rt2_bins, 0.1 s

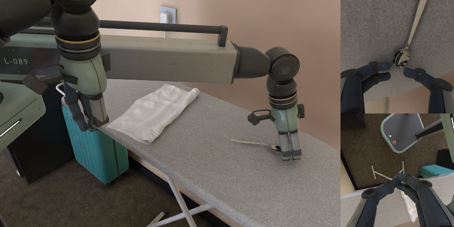R 382 133 1062, -13 11 -99, -84 52 17, 0, tips 0 -3 144, 12 5 146, -12 4 147. L 793 350 893, 30 4 -95, -5 100 2, 23, tips 0 21 130, 12 -20 130, -12 -20 131. Camera 610 -202 1338, -19 81 -56, 97 23 0

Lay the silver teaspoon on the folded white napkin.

0 128 128 128 128 128 128 255 128 128 128 128 128 128 128 128 128 126 129 134 128 128 128 206 128 129 128 128 128 128 128 128 128
